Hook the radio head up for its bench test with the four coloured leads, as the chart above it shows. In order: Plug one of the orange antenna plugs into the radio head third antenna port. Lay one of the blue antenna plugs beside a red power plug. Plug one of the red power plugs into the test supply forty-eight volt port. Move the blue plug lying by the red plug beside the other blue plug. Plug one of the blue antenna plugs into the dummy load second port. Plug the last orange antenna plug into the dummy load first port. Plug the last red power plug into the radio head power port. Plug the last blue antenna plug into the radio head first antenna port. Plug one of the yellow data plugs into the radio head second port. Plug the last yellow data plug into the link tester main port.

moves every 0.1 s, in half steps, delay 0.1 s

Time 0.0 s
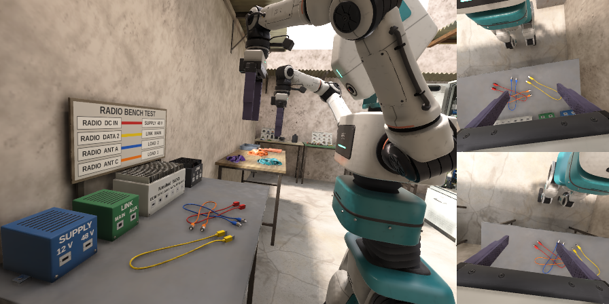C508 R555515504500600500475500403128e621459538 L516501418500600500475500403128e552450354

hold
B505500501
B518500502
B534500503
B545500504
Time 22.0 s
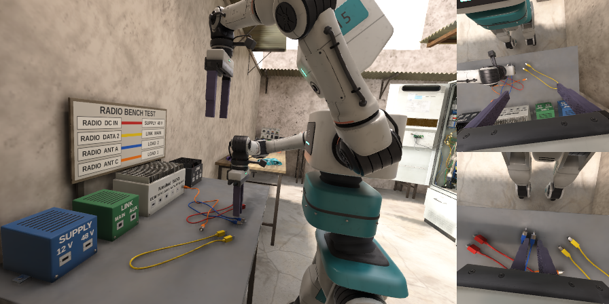C508 R514590456503600499468500405022e539534526 L491501422500600500477500403128e528450359

R499546502500512500500
R499546502
R500532500
R500518500
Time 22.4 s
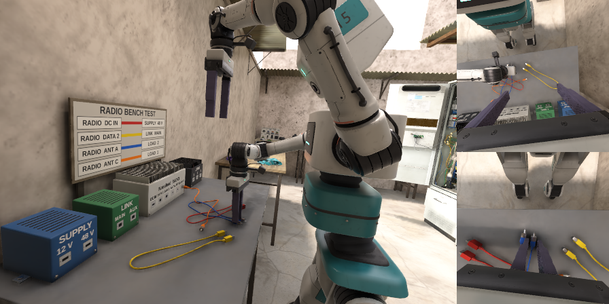C508 R514598456503600499463500407022e541539526 L491501422500600500477500403128e528450359

R500506500499500502478
hold
hold
R500500500
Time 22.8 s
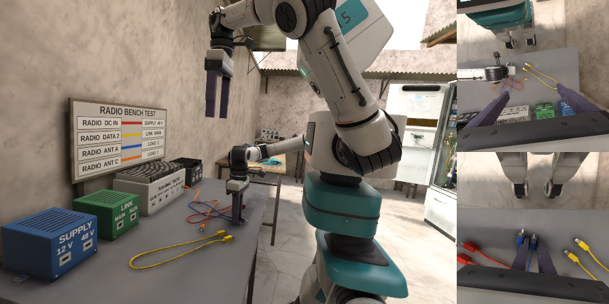C508 R514600456503600498463500407014e541539526 L491501422500600500477500403128e528450359

hold
hold
hold
hold
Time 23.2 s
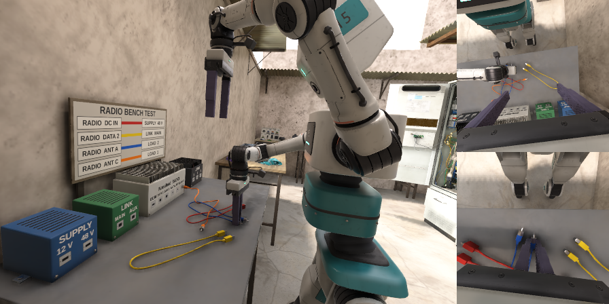C508 R514600456503600498463500407014e541539526 L491501422500600500477500403128e528450359

hold
R498470506500486500500e492476504
R496444517500468500500
R491452546500444500500
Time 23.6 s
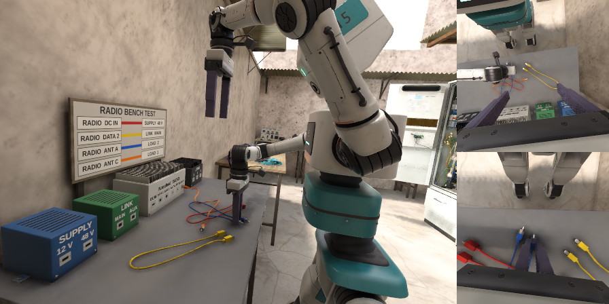C508 R514595457503600499471499404014e541535528 L491501422500600500477500403128e528450359

R487476577501424498500
R485490591501416498500
R486496594500416500500
R480500592500414500500
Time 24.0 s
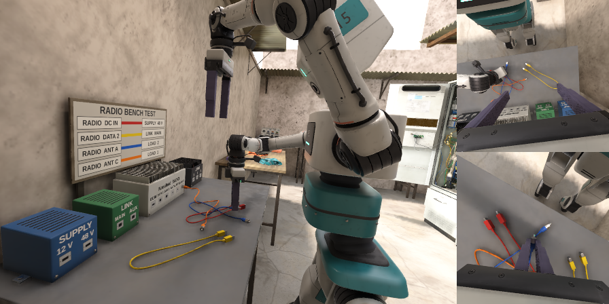C508 R511590474504600501527500404014e548529540 L491501422500600500477500403128e528450359

R472502588502414501500
R465502588502414501500
R463506583502416501500e527480527
R469526570502426501500e522488520
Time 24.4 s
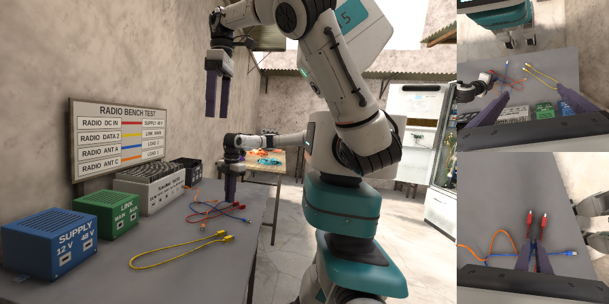C508 R505591494502600502580499440014e555525547 L491501422500600500477500403128e528450359

R480544553502440501500
R489542530500464500500
R495528509
R500514500
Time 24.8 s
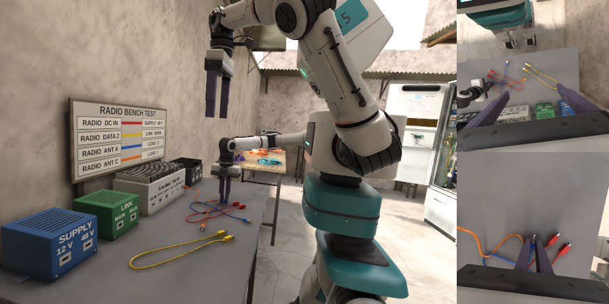C508 R501599504502600503596499473014e558527549 L491501422500600500477500403128e528450359

hold
hold
hold
hold
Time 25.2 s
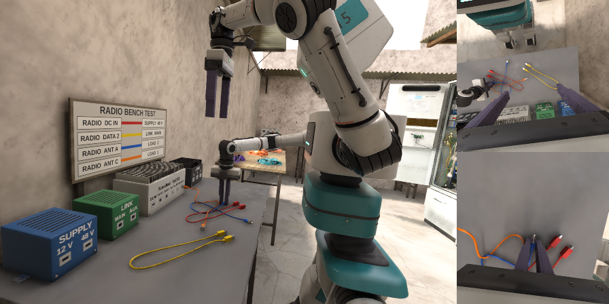C508 R501600504501600503596500473014e558527549 L491501422500600500477500403128e528450359

hold
R500500500500500500511
hold
hold
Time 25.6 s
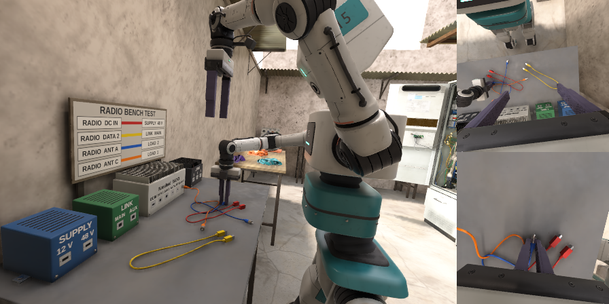C508 R501600504501600503596500473014e558527549 L491501422500600500477500403128e528450359

hold
hold
hold
R498490499
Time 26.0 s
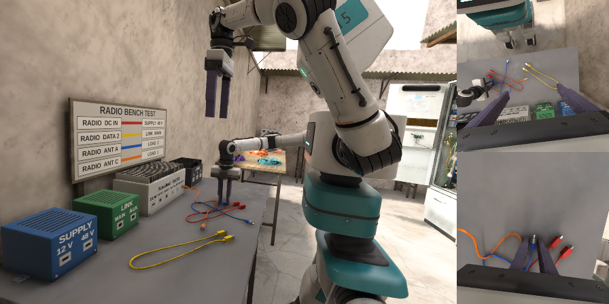C508 R501600504501600503596500473025e558527549 L491501422500600500477500403128e528450359

R498472499
R500460500
R502456501
R502468501
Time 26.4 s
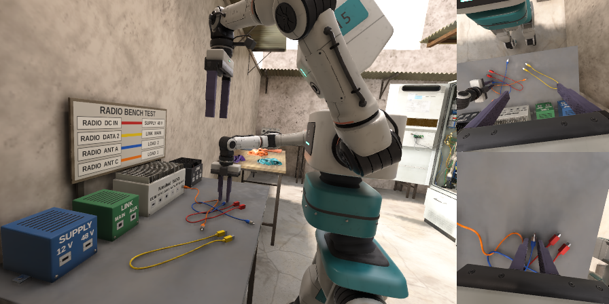C508 R501593504501600503596500473025e558524549 L491501422500600500477500403128e528450359

R500486500
hold
R500500500
hold
hold
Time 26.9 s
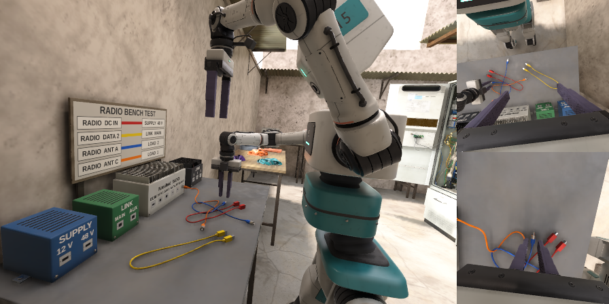C508 R501590504501600503596500473025e558524549 L491501422500600500477500403128e528450359

R500490500501474498500 L491528498510498503460
R500478500500448497500 L480558496519496505460e476534434
R503470497501432496500 L471578494526494506460
R508470496499422494500 L467588496531494507460
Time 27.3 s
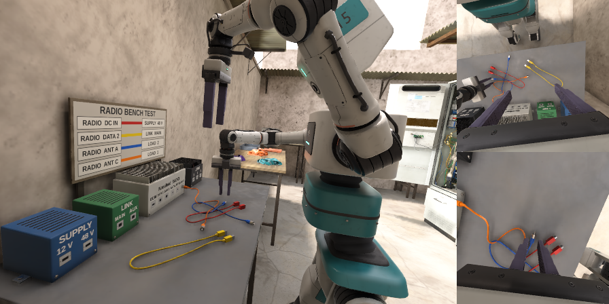C508 R501586503502600504600498506025e557521549 L487512421496599513479512403094e525456348

R519476495501418493500 L470592496532494508460
R527482496501418493500 L470592496532494508460e495558421
R532488495499418492500 L468590495532494508477e500560428
R533494494496418492500 L467588496531494510500e500566433
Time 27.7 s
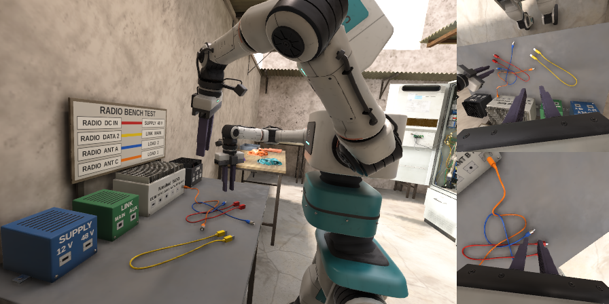C508 R506582502504600506576493564025e558519550 L480532420490593536483534408032e523469330

R533498494496418492500 L467590496531494510500e502568440
R535500495498418490500 L470588496531494510500e501582442
R535502495498418490500 L470588496529494508500e500586449
R533506494496418492500 L468588495531494507500e505584455
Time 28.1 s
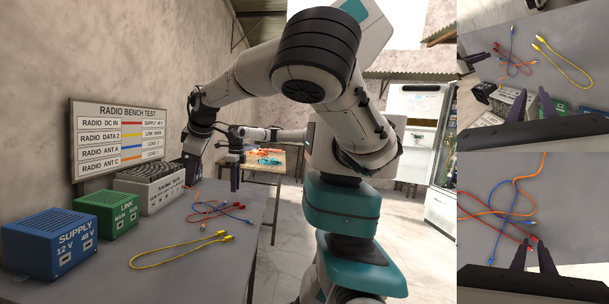C508 R514582501507599507523491597025e560518552 L473553420482581556484553417032e523487318

R533510494495418491500 L470588496532494508500e509588461
R532512492495418491500 L470584496529492508500
R529516493493420489500 L474568494521494506500
R527522496494422488500 L481548498515496504500
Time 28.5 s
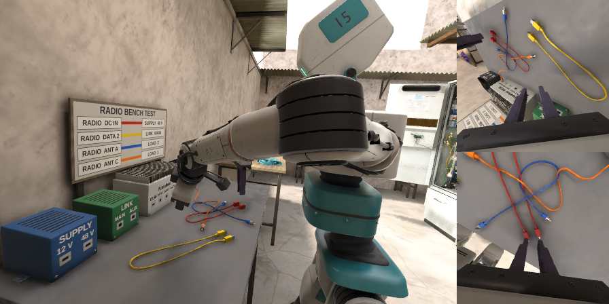C508 R521584499509599508461496592025e562519553 L467571419475566570484569429032e524503312

R524522496496440492500e503502503 L490524500
R518518497497462495500 L496508499
R510510498497480497500
hold
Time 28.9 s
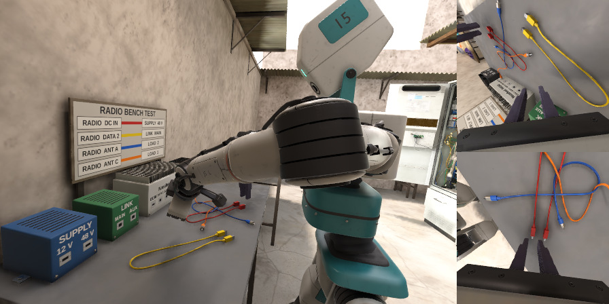C508 R525588499510599509432500574025e562520553 L465574418474564572484571432032e524506312

hold
hold
hold
R499524502
R497546500
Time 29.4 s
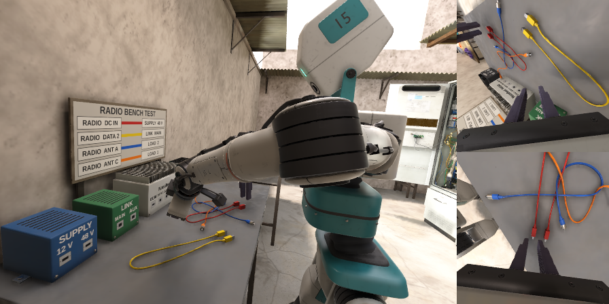C508 R525590499510599509432500574025e563521553 L465574418474564572484571431032e524506312

R498546499
R498532499502502501500
R498516499
R498504499500500500500
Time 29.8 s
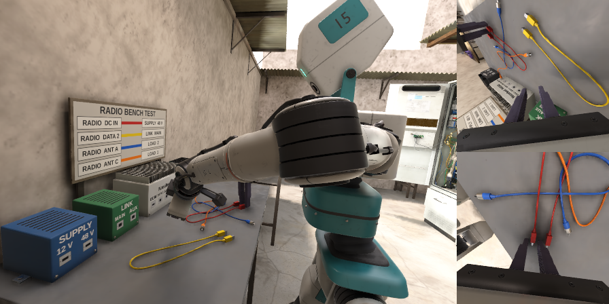C508 R525598499510599510433500574025e562524552 L465574419474564572484571431032e524506312

R500500500
R500500500500500500475
hold
hold
hold
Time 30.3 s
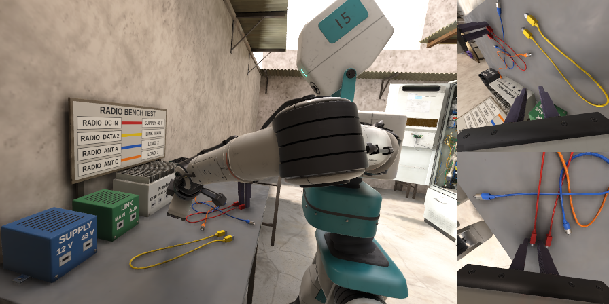C508 R525598498510599509433500574019e562524552 L465574419474564572484571431032e524506312

hold
hold
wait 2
R498472499499508502500
R497448495497522503500
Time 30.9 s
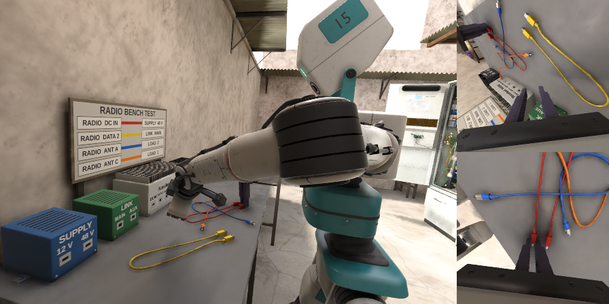C508 R524595498510599509435500576012e562524553 L465574419474564572484571431032e524506312

R484448482495546506500
R471460466492566509500
R461474456490576510500
R458486450489578507500e477500484
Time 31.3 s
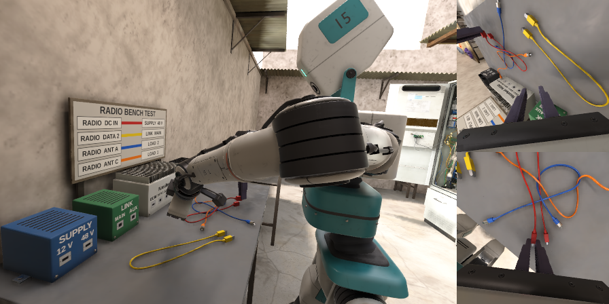C508 R519586492506600500475502597012e560522552 L465574418474564572484571431032e524506312

R456492449489578504500e475502483
R453494449486580504500e478506482
R455496448486580501500
R453496449484578500500
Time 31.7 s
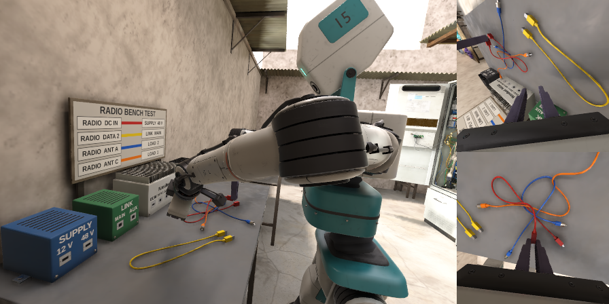C508 R509585480500599488535511593012e555523547 L465574419474564572484571431032e524506312

R453494449483578496500
R453494449481578495500
R447492442478576495500
R449492446479576491500
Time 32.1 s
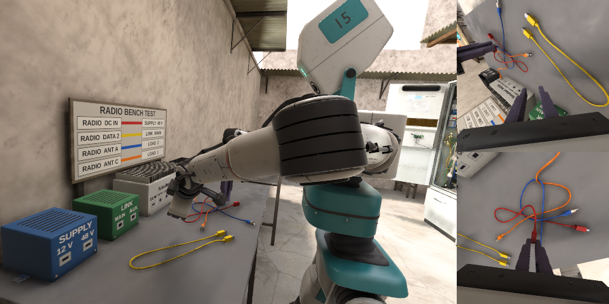C508 R498583469494597476581519555012e550526543 L465574418474564572484571431032e524505312

R452494451479576488500e482508481
R453494454477574487500
R454494452475574483500
R452494451475574480500
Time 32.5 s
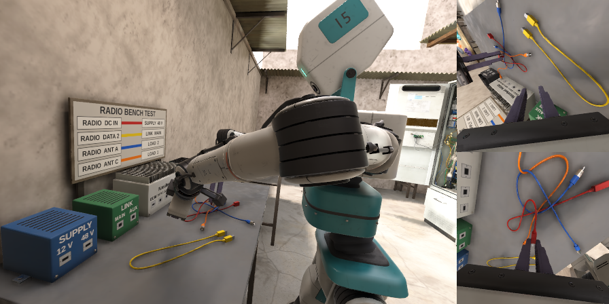C508 R488582458488593465599512498012e546529537 L465574419474564572484571431032e524506312

R451494452474572479500
R453494454472570477500
R453496454470570476500
R453496454470570473500
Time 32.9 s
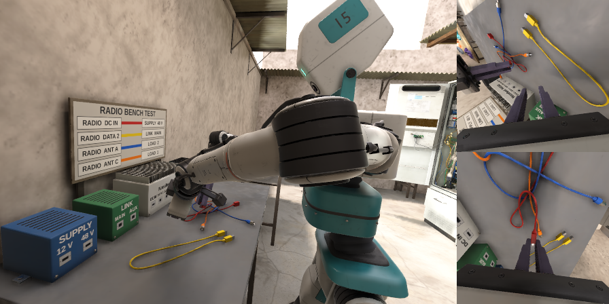C508 R477581447482587454584489446012e542534530 L465574419474564572484571431032e524506312

R453494454470568470500e486514470
R454494455468566469500e486512470
R455494453467564468500e487516469
R454496455467562465500e488518464
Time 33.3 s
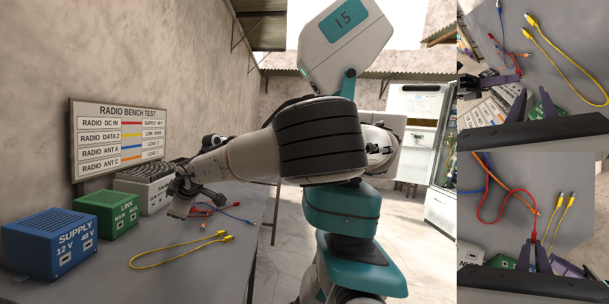C508 R466580437476580444541456420012e539537523 L465574419474564572484571431032e524506312

R454496455465562464500e489518463
R457496455465558464500
R465496464471546469500
R476498475479532478500
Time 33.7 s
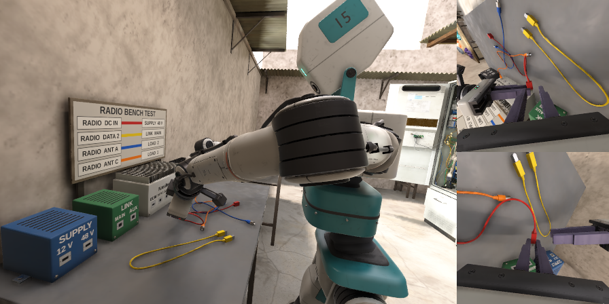C508 R457579428472572436492432427012e536540515 L465574418474564572484571431032e524505312

R486498489490518490500
R495500496497506497500
hold
hold
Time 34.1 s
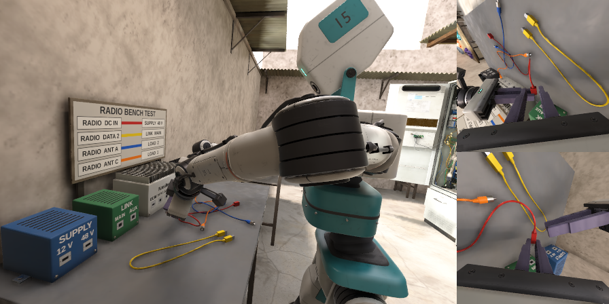C508 R455579426470570435483429431012e536541513 L465574419474564572484571431032e524505312

hold
L493516518
L488530537500498497500
L488528534
L491520524
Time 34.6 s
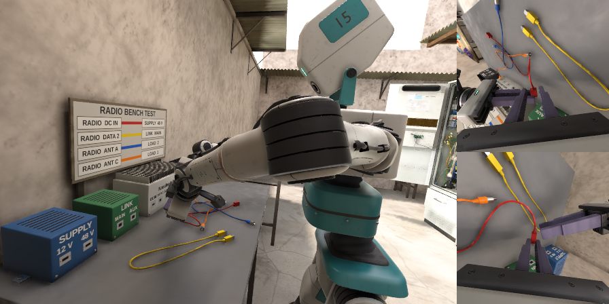C508 R455579426470570435483429431012e536541513 L464578424474564572485571431032e518506317

L496510512
hold
hold
L501500498500500500468
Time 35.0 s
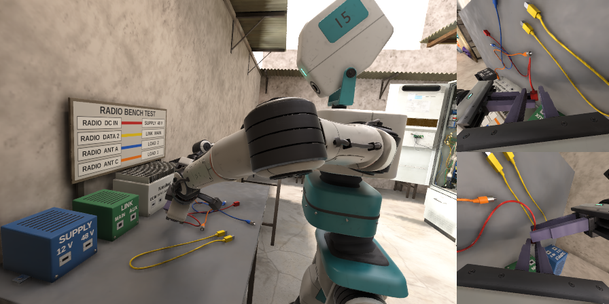C508 R455579426470570435484429431012e536541513 L463580426474564572485571431032e516506319

hold
L500500500
hold
hold
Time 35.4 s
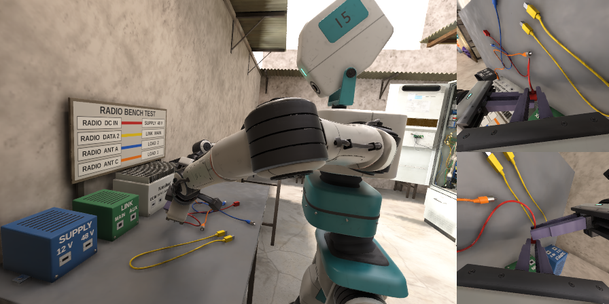C508 R455579426470570435484429431012e536541513 L463580426474565572486571431018e516506319

hold
R500502500500500500514
hold
hold
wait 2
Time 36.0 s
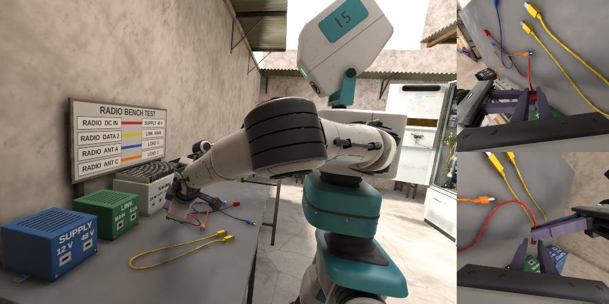C508 R455579426470570435484429431026e536541513 L463580426474564572485571431018e516506319

hold
R505488509
R513470526
R519452544 L491502482492500501500
R523442555 L477506455479500506500
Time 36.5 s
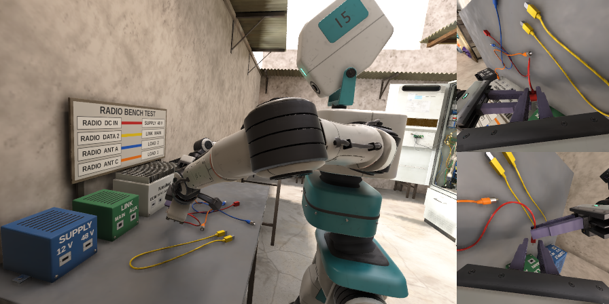C508 R457575430470570435484429431026e538540519 L463580425474565571485570431018e517505319

R524444550 L463508431467500509500
R520458539 L452512413460500508500e504484498
R511474524 L447514403456500510500e503498497
R504488508 L447514400456502510500e500492503
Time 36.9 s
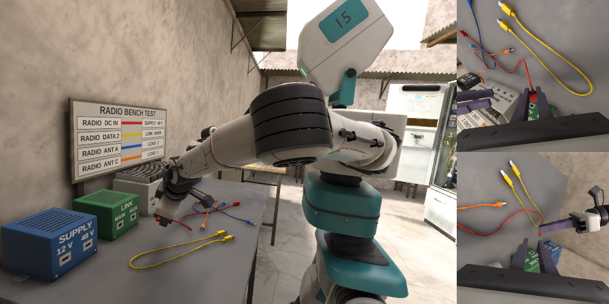C508 R462564440470570435484429431026e541536527 L454582409470579553481549415018e518502318

Re499494504 L444516403456500510500
L442518407454500512500e486492517
R499500502 L437524428457500512500e473506530
L433540461461500510500
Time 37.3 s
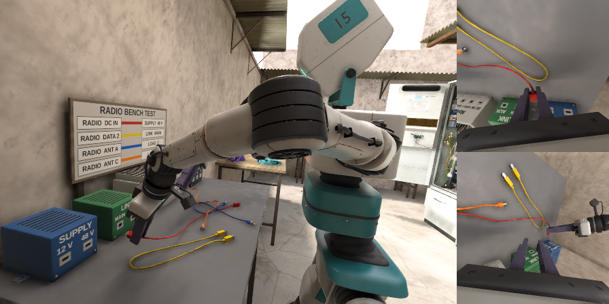C508 R462563441470570435484429431026e541535527 L441586388463590524478516404018e514501322

L441536491474500507500
L461518504489500504500
L481504505
L493500502
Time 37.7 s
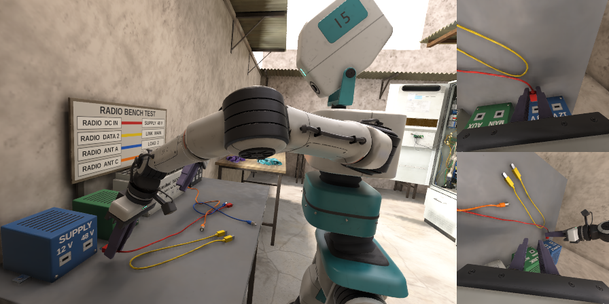C508 R462563441470570435484429431026e541535527 L430592386460591510477500403018e508502331

hold
hold
hold
hold
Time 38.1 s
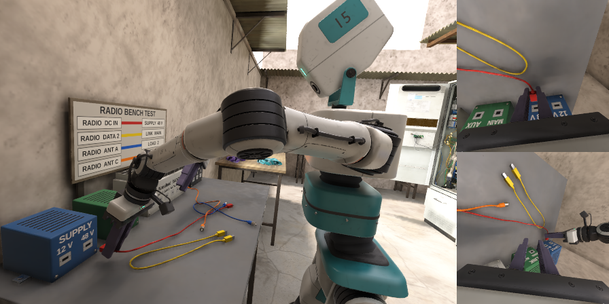C508 R462563441470570435484429431026e541535527 L430592386459591510477500403018e508502331

L492500501
L482500503
L477500507
L475500505
